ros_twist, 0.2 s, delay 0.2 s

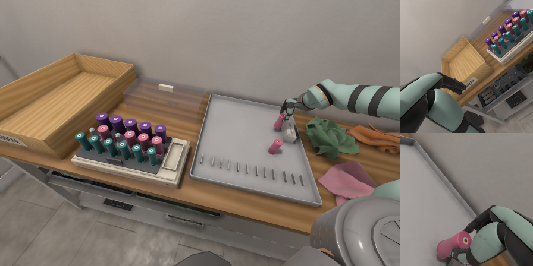R 450 -618 891, 0 -1 -100, 85 -52 1, 14, tips 13 21 104, 13 58 105, 6 36 57. L 439 430 1095, 0 0 -100, -87 50 0, 81, tips 13 10 103, 18 -89 104, 3 -90 105. Base. Head -27 37. Camera 175 -40 1299, 58 -36 -73, -44 -89 9

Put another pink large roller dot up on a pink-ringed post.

right_twist: {linear: {x: 0.021, y: 0.099, z: 0.183}, angular: {x: 0.00, y: 0.00, z: 0.00}}
right_gripper: {position: 0.000}
right_thumb: {thumb_x: 0.000, thumb_y: 0.000, thumb_z: 0.000}
right_index: {index_x: 0.000, index_y: 0.000, index_z: 0.000}
right_middle: {middle_x: 0.000, middle_y: 0.005, middle_z: -0.007}
left_twist: {linear: {x: 0.000, y: 0.000, z: 0.000}, angular: {x: 0.00, y: 0.00, z: 0.00}}
left_gripper: {position: 0.081}
left_thumb: {thumb_x: 0.000, thumb_y: 0.000, thumb_z: 0.000}
left_index: {index_x: 0.000, index_y: 0.000, index_z: 0.000}
left_middle: {middle_x: 0.000, middle_y: 0.000, middle_z: 0.000}
cmd_vel: {linear: {x: 0.000, y: 0.000}, angular: {z: 0.00}}
head: {pan: 0.00, tilt: 0.00}
